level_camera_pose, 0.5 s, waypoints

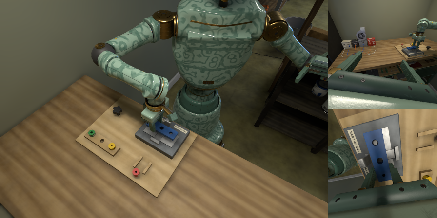R -29 671 465, -1 100 1, -55 0 -84, 38. L 524 492 508, -71 17 -68, -64 25 73, 110. Base. Camera 750, 0 78 63, 100 0 0
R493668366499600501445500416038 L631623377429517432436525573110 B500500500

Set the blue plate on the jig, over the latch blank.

R493671366499600501444500417028
